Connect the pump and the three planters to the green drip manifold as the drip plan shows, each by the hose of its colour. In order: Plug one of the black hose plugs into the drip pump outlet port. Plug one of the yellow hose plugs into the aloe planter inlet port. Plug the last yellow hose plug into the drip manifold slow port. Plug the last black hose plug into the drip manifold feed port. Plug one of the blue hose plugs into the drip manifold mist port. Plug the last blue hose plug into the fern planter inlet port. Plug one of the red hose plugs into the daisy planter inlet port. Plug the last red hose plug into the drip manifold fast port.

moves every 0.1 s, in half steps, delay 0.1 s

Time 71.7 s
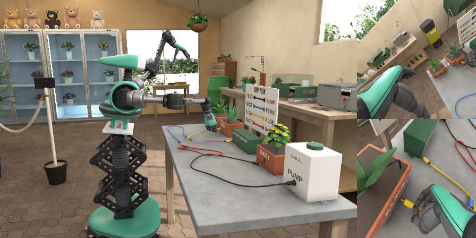C511 R558607669519588544512542410000t518537607i519553609m507546562r490544555l478542550e492544606 L504485737500600500401500487096t515512623i521394624m504394625r487393622l472396602e444501776

R507500501
R509498501
R509500501
R510500502
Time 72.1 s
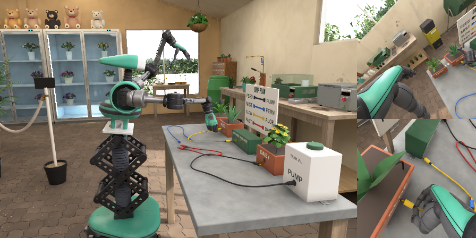C511 R560607670519588544512543410000t518537607i519553609m507546562r490544555l478542550e493544608 L504485737500600500401500487096t515512623i521394624m504394625r487393622l472396602e444501776

R510498502
R507496501
R506494499t501515491i503486490r500499500
R506492498t502517490i504484489
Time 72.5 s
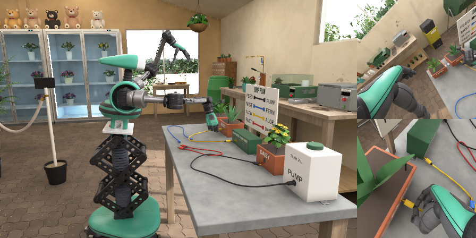C511 R561607670519588544512542410000t518537607i519553609m507546562r490544555l478542550e493544609 L504485737500600500401500487096t515512623i521394624m504394625r487393622l472396602e444501776

R507492497t502519488i504482487
R510492498t503521486i505481485
R513494501t503523484i505479483
R514496503t503524483i505478482
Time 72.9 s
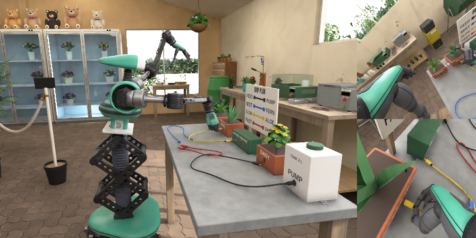C511 R562606670519588544512542410000t518537607i519553609m507546562r490543556l478542550e493544609 L504485737500600500401500487096t515512623i521394624m504394625r487393622l472396602e444501776

R514498503
R518496501
R520496502499502498500
R522496501
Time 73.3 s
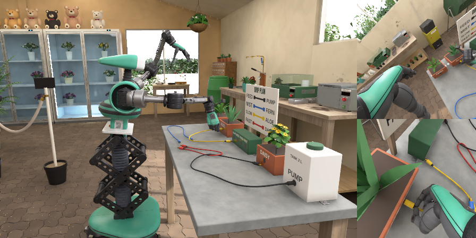C511 R563606670519588543511542410000t517538607i519553609m507546562r490543556l478542550e493544611 L503485737501600500401501487096t515512623i521394624m504394625r487393622l472396602e444501776

R524498501
hold
R516496502
hold
